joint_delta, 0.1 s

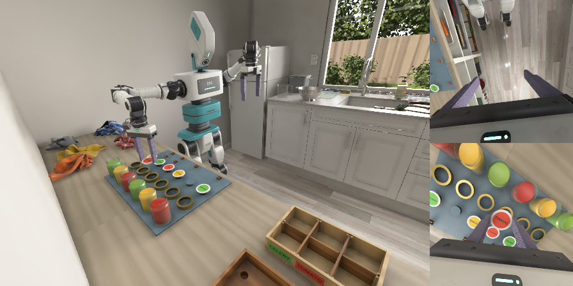R joints 43 97 -44 89 -85 89 59, 341 -603 995, 1 0 -100, -91 -41 -1, 61. L joints 125 9 -104 71 -55 95 -121, 471 22 1181, 0 0 -100, 0 100 0, 128. Torso joints 403. Base. Camera 1150 -921 1419, -67 62 -42, 70 71 -7

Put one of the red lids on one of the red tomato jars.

R493591438507569446431494 L500499500500499500500500
